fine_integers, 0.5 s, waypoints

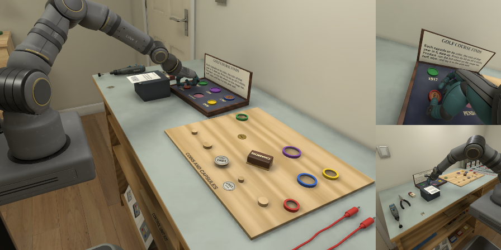R 602 239 27, 17 40 -90, 92 -39 0, 14, tips 14 21 91, 14 58 92, 5 36 61. Base. Camera 145 -716 456, 37 78 -50, 90 -43 0
60224,23912,2703,-23708,-15752,-5340,1395,1416,2079,9062,1415,5818,9196,531,3648,6069,0,0,0

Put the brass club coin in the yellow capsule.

60162,21730,3888,-23703,-15745,-5338,2058,1319,1489,9061,1302,6321,9096,532,3651,6166,3,8,-1
